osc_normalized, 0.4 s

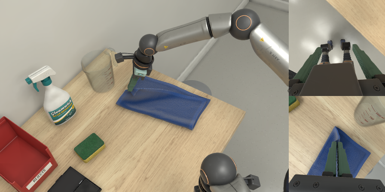R 553 -552 106, 37 -11 -92, -14 -99 6, 3. L 409 -43 171, 0 0 -100, 0 -100 0, 80. Camera 542 201 963, -3 -63 -77, -98 16 -9

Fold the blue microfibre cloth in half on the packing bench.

[-0.062, -0.162, 0.049, -0.020, -0.035, -0.110, 0.87, 0.000, 0.000, 0.000, 0.000, 0.000, 0.000, -1.00]
